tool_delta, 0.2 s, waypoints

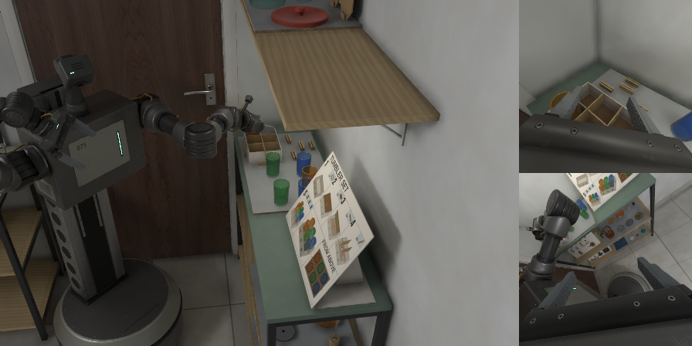R -499 761 1213, 65 73 22, -6 34 -94, 110. L 18 990 1779, 63 45 64, 64 16 -75, 80. Base. Camera 1964, 0 57 82, 100 0 0

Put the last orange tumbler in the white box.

R500499500 L510546492474493521500 B500500500
